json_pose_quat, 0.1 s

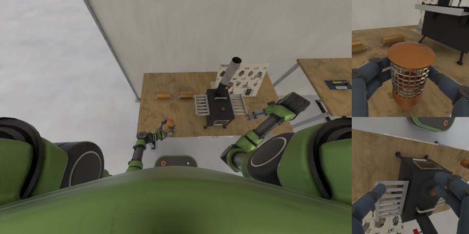R 394 -481 305, 10 38 -92, -31 89 34, 76, tips 0 -47 145, 12 46 147, -12 46 147. L 414 39 113, 76 -61 -21, -63 -78 0, 46, tips 0 31 144, 12 -31 146, -12 -33 146. Base. Head 0 66. Camera 91 -1 969, 41 0 -91, 0 -100 0
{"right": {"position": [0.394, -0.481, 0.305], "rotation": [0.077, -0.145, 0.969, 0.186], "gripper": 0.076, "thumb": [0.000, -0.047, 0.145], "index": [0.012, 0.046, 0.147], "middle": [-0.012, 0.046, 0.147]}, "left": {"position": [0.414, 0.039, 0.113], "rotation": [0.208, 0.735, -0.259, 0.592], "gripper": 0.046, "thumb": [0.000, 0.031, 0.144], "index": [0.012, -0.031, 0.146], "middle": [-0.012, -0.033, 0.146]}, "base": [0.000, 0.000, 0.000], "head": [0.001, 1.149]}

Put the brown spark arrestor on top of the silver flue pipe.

{"right": {"position": [0.395, -0.481, 0.305], "gripper": 0.077}, "left": {"position": [0.414, 0.040, 0.116], "rotation": [0.208, 0.734, -0.258, 0.593], "gripper": 0.031, "thumb": [0.000, 0.001, 0.133], "index": [0.012, -0.006, 0.138], "middle": [-0.012, -0.006, 0.138]}}
